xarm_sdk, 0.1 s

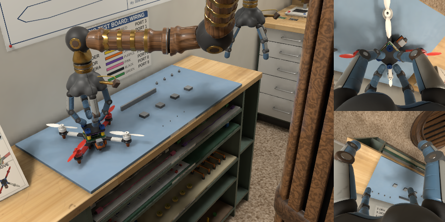R 602 -354 1061, 0 0 -100, 0 100 0, 195, tips 0 -110 179, 109 0 179, 0 109 179, -109 0 179. L 602 375 973, 0 0 -100, -100 10 0, 40, tips 0 30 179, 29 0 179, 0 -30 179, -29 0 179. Base. Camera -449 736 1598, 73 -47 -49, -55 -83 -3
right.set_servo_cartesian([601.9, -353.7, 1060.8, 179.9, -0.1, 180.0])
right.set_gripper_position(850)
right.move_thumb(0.0, -109.6, 178.9)
right.move_index(109.4, 0.0, 179.0)
right.move_middle(0.0, 109.4, 179.0)
right.move_ring(-109.4, 0.0, 179.0)
left.set_servo_cartesian([601.6, 375.1, 972.8, 179.9, -0.2, -95.6])
left.set_gripper_position(173)
left.move_thumb(0.0, 29.8, 179.2)
left.move_index(29.5, 0.0, 179.0)
left.move_middle(-0.1, -29.6, 179.2)
left.move_ring(-29.5, 0.0, 178.9)
base.move(0.0, 0.0, 0.0)

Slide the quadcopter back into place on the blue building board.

right.set_servo_cartesian([602.0, -353.7, 1060.7, 180.0, -0.1, 180.0])
left.set_servo_cartesian([602.4, 375.5, 963.8, 179.9, -0.2, -95.6])
left.move_thumb(0.0, 29.3, 178.9)
left.move_index(28.8, 0.0, 178.6)
left.move_middle(-0.1, -29.1, 178.8)
left.move_ring(-29.6, 0.0, 178.8)
base.move(0.0, 0.1, 0.0)
